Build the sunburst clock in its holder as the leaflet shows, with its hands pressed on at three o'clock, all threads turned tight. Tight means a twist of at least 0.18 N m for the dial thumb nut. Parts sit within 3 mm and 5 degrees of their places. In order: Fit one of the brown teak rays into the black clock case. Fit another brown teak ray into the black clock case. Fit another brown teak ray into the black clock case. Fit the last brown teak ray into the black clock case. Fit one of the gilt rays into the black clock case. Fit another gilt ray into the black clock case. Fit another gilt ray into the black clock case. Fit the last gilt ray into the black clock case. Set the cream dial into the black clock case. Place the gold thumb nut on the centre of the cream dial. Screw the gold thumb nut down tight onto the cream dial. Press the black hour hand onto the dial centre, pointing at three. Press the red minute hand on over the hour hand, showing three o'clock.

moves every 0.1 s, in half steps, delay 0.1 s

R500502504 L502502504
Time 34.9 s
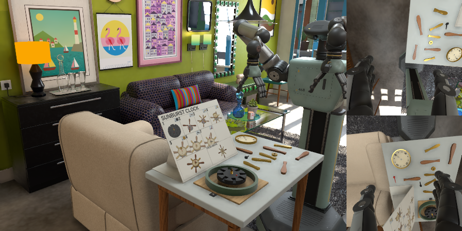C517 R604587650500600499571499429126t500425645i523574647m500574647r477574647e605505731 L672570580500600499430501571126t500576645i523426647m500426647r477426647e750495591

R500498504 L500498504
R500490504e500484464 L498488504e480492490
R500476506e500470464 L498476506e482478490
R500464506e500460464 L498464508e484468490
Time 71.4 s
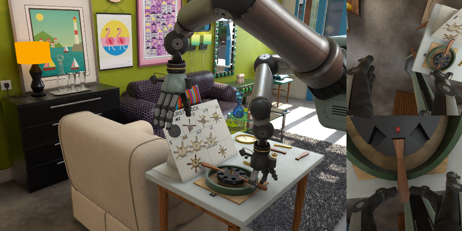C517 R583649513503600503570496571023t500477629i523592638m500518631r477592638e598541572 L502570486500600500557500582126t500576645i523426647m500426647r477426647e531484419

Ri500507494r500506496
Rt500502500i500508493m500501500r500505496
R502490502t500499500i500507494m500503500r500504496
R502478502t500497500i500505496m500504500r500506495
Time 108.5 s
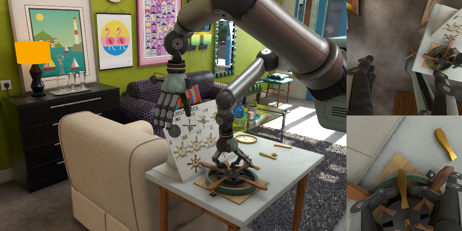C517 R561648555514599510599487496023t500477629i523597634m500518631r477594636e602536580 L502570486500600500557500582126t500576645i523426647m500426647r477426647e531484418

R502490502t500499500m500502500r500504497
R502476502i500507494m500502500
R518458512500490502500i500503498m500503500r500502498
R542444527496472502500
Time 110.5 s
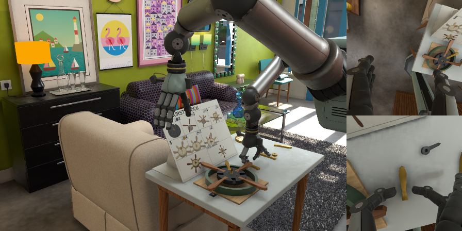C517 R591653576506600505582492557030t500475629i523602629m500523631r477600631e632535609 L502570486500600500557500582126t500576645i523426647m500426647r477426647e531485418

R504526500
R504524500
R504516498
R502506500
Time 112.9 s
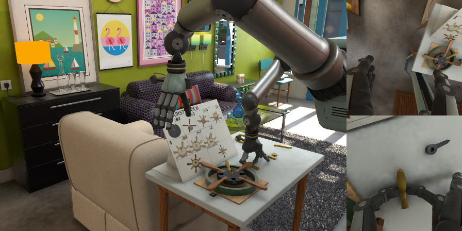C517 R591659576506600505582492557010t500482628i523600632m500510630r477597634e631540608 L502570486500600500557500582126t500576645i523426647m500426647r477426647e531485418

R512464508500516500500t500503500i500496503r500499500
R524456514502534498500i500496503m500497499r500495503
R530452512504552498500
R530450504504568498500
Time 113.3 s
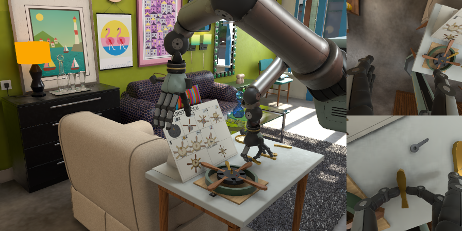C517 R594651578508600504591491541010t500483629i523594636m500510631r477594635e635536611 L502570486500600500557500582126t500576645i523426647m500426647r477426647e531485418

R520454486502578498500
R508462466502580498500i500498501r500499501
R495468446502582496500e476500488
R483472432502580496500e458498479
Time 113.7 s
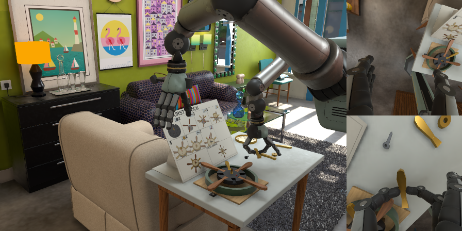C517 R597641573511599500598490484010t500483629i523592638m500510631r477592637e639534613 L503570486500600500557500582126t500576645i523426647m500426647r477426647e531485418

R473478424502576496500e448492471
R471482418500576498500e448498469
R469486414500576498500
R467492416500574498500
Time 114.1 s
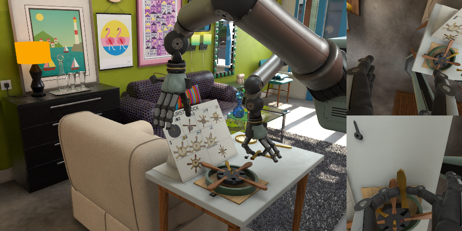C517 R591637556511599494573488432010t500483629i523591638m500510631r477591638e629533608 L502570486500600500557500582126t500576645i523426647m500426647r477426647e531485418

R467498422498576498500
R469502426498576498500
R473512440498574496500
R479520458496564498500
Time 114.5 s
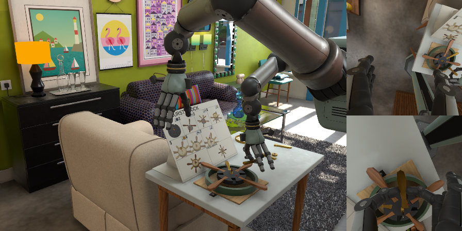C517 R583637539509599488525486404010t500483629i523591638m500510631r477591638e621540601 L502571486500600500557500582126t500576645i523426647m500426647r477426647e531484418

R488528476496544500500
R498528492498524500500
R502522498
R502510500
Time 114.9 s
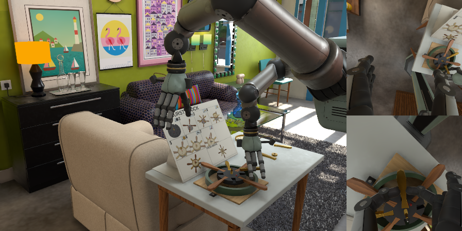C517 R580643534506599484496484401010t500483629i523591638m500510631r477591638e620547599 L502570486500600500557500582126t500576645i523426647m500426647r477426647e531484418

R502504500
R502502500e496494498
hold
R504500500
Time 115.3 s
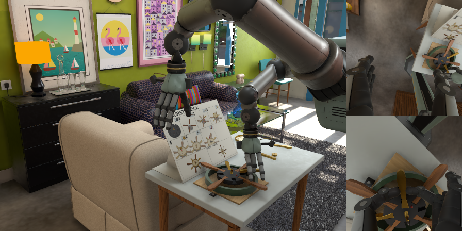C517 R580644534506599484496484401010t500483629i523591638m500510631r477591638e620548598 L502571486500600500557500582126t500576645i523426647m500426647r477426647e531484418

hold
hold
R502500502
hold
hold
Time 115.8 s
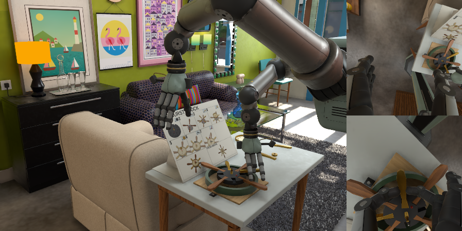C517 R580645534506599484496484401010t500483629i523591638m500510631r477591638e620548598 L502570486500600500557500582126t500576645i523426647m500426647r477426647e531484418

hold
R504500500
R506504500500500502500
R506506500
R504506500
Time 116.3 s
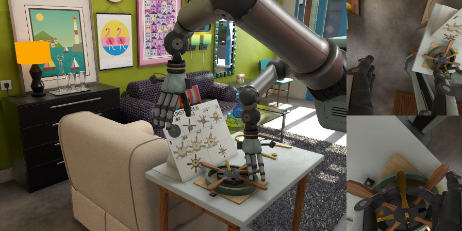C517 R581645534505599484496484401010t500483629i523591638m500510631r477591638e620548599 L502570486500600500557500582126t500576645i523426647m500426647r477426647e531484418

R502504500
R502504500
R502502502
R502500502
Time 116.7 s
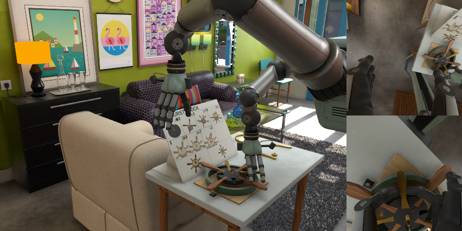C517 R581647534505599484496484401010t500483629i523591638m500510631r477591638e620549598 L502570486500600500557500582126t500576645i523426647m500426647r477426647e531484418

R502502500500500498500
R502504498500500496500
R502506498500500494500
R500506500500500494500
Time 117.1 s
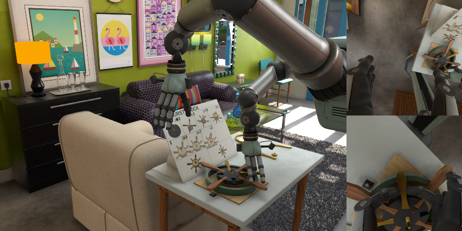C517 R581648534507598484496484401010t500483629i523591638m500510631r477591638e620549598 L502570486500600500557500582126t500576645i523426647m500426647r477426647e531484418

R502504500
R502502502
hold
R502500500
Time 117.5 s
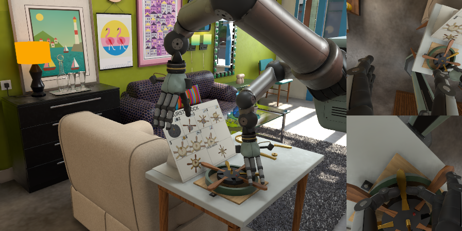C517 R580649534509598484495484401010t500483629i523591638m500510631r477591638e618550597 L502571486500600500557500582126t500576645i523426647m500426647r477426647e531484418

R500500500
hold
R502498500
hold
hold
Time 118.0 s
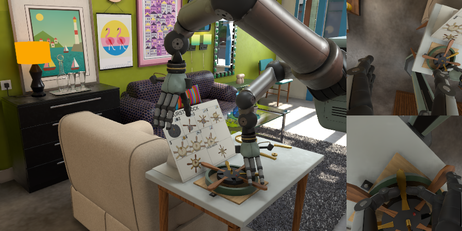C517 R580649534509598484495484401010t500483629i523591638m500510631r477591638e618550596 L502570486500600500557500582126t500576645i523426647m500426647r477426647e531484418

R502496500t500501499m500499500
Rt500499500m500499500
Rm500501500
Rt500499500
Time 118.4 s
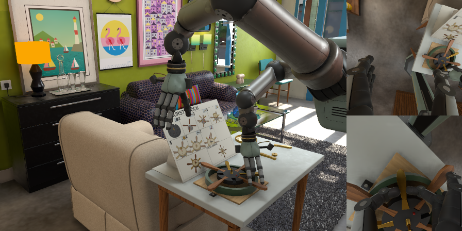C517 R580649534509598484495484401010t500483629i523591638m500511631r477591638e618550596 L502570486500600500557500582126t500576645i523426647m500426647r477426647e531484418

Rt500499500m500501500
Rt500498500m500502500
Rt500495500i500501500m500505500r500501500
Rt500493500i500506496m500510499r500506496
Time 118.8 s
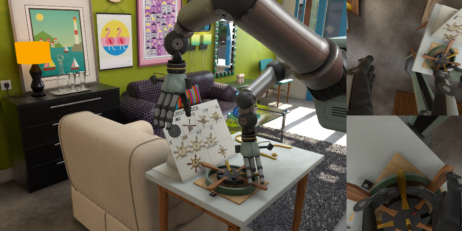C517 R580649534509598484495484401013t500481629i523591638m500512631r477591638e618550596 L502570486500600500557500582126t500576645i523426647m500426647r477426647e531484418

Rt500495500i500508494m500508499r500508494
Rt500498500i500508493r500508494
Rt500503500i500506495m500499500r500506495
R502490500t500499500i500504496m500502500r500504496
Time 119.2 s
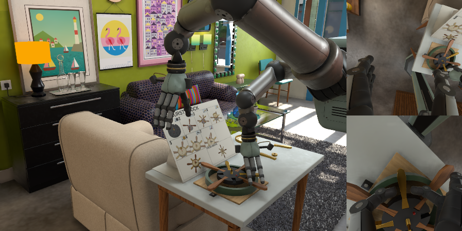C517 R580649534509598484495484401027t500476629i523598633m500520630r477598633e618550596 L502570486500600500557500582126t500576645i523426647m500426647r477426647e531484418

R504476502t500497500i500503498m500504500
R514468524502508502500
R529470554502524502500
R543478583502534504500t500499500
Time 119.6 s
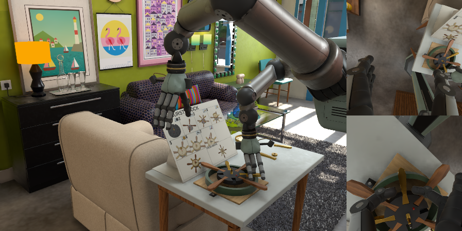C517 R581644536508598484493485401030t500475629i523603629m500523630r477602630e620547599 L502571486500600500557500582126t500576645i523426647m500426647r477426647e531484418

R555484603504538504500r500501500
R561492611504540502500e611482565
R559500611504536502500e611482553
R557506607506532502500e609490541
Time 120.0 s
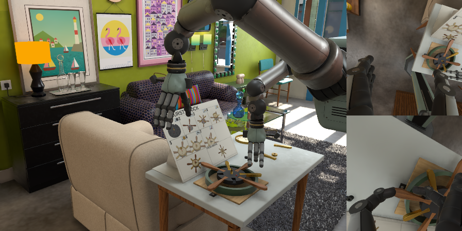C517 R592641557502599485466487407033t500474629i523603629m500524630r477603628e642544613 L503570486500600500557500582126t500576645i523426647m500426647r477426647e531484418

R559510609506532502500e608492531
R561516609504532502500e608490523
R559520611506532502500
R555524605506534502500
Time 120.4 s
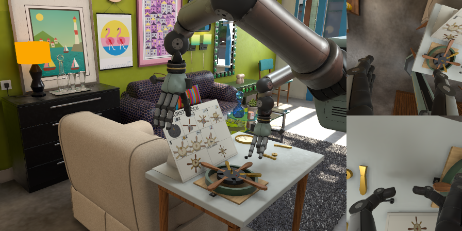C517 R603643578497599488447489416033t500474629i523603629m500524630r477603629e666542620 L502570486500600500557500582126t500576645i523426647m500426647r477426647e531484418

R549528593506532500500
R535528570504526500500
R523526544504518500500
R512520520
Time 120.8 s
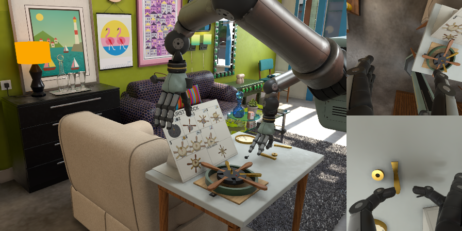C517 R615649602494600493427491432033t500474629i523603629m500524630r477603629e682542621 L503570486500600500557500582126t500576645i523426647m500426647r477426647e531484418

R504510506
hold
R500500498
hold
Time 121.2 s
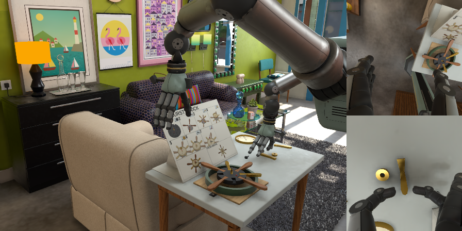C517 R616652605494600495425492434033t500474629i523603629m500524630r477603629e683543620 L503570486500600500557500582126t500576645i523426647m500426647r477426647e531484418

hold
R502498498
hold
hold
R500498496
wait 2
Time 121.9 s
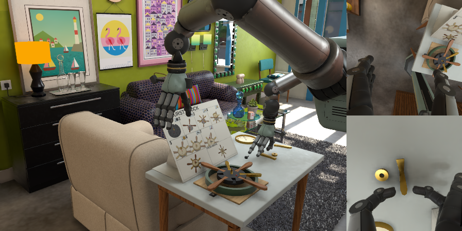C517 R616652604494600495425492434033t500474629i523603629m500524630r477603629e683544620 L503570486500600500557500582126t500576645i523426647m500426647r477426647e531484418

R502502500
R500512498
R498522496
R498526498500498502500
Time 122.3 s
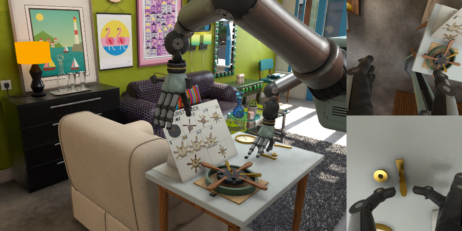C517 R616654604494600495425492434033t500474629i523603629m500524630r477603629e682544620 L503570486500600500557500582126t500576645i523426647m500426647r477426647e531484418

R498522498
R500514498
R500506500
hold
